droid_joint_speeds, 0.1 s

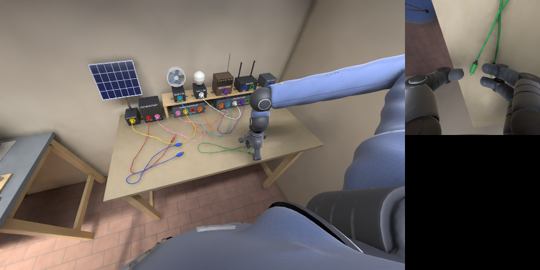R joints 105 64 -124 137 -81 -16 173, 481 -417 892, 3 -19 -98, 98 -18 6, 33, tips 0 -29 159, 15 27 160, -15 27 160. Torso joints 734. Base. Head -15 49. Camera 130 -28 1546, 63 -16 -76, -26 -97 0

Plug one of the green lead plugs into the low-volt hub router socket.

[-0.12, -0.03, -0.01, -0.09, 0.07, -0.09, 0.03, 0.85, 0.000, 0.000, 0.000, 0.000, 0.000, 0.000, 0.000, 0.000, 0.000, 0.000, 0.000, 0.000, 0.00, 0.00, 0.00]
